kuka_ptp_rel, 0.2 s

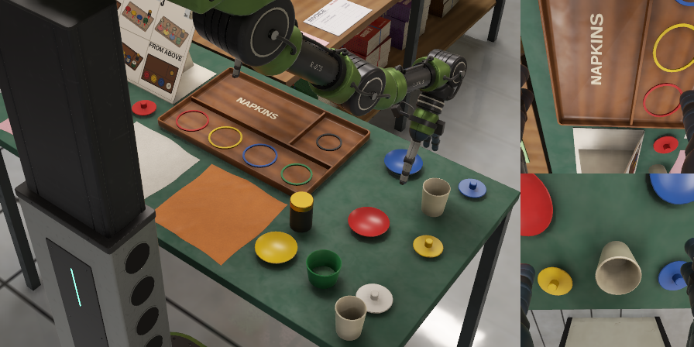R joints 9 41 35 -9 -115 -14, 602 -322 922, 0 0 -100, 100 6 0, 126, tips 0 -75 146, 12 74 147, -12 74 147. L joints -2 55 15 -1 -110 -2, 650 203 964, 0 0 -100, -100 6 0, 126, tips 0 75 145, 12 -74 147, -12 -74 147. Torso joints 783. Base. Camera -736 -890 2168, 58 45 -67, 61 -79 -1

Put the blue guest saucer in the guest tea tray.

R: PTP_REL {A1 -1.18, A2 0.82, A3 -1.41, A4 -4.01, A5 1.89, A6 -6.25}
L: PTP_REL {A1 -0.52, A2 -1.85, A3 3.51, A4 -4.31, A5 -1.27, A6 -6.37}
